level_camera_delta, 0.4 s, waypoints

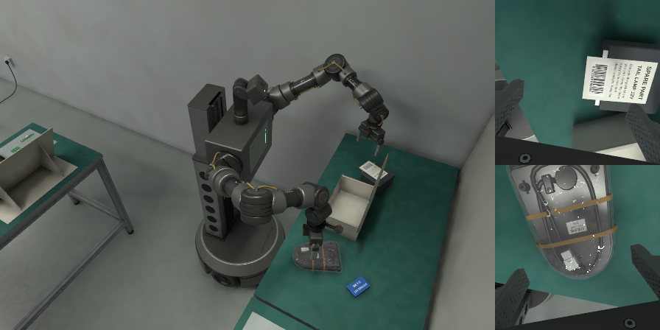R 223 1233 770, 0 100 0, -4 0 -100, 110. L 543 1165 1261, 0 100 0, 51 0 -86, 110. Base. Camera 2097, -2 71 70, 100 3 0

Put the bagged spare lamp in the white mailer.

R454522502 L500499500 B500500500
